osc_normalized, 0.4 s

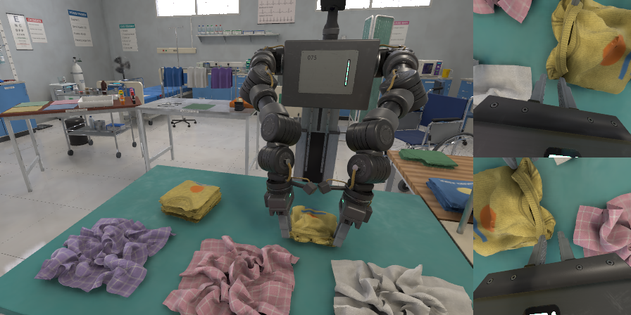R 682 -79 813, 8 21 -97, 99 -9 7, 23. L 680 57 813, 9 -21 -97, -99 7 -10, 23. Base. Camera 1306 -47 1277, -89 -25 -37, -27 96 0

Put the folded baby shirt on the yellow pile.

[0.037, -0.008, 0.025, 0.008, -0.048, -0.008, 0.56, 0.037, 0.006, 0.027, 0.003, -0.045, 0.004, 0.56, 0.000, 0.000, 0.000]
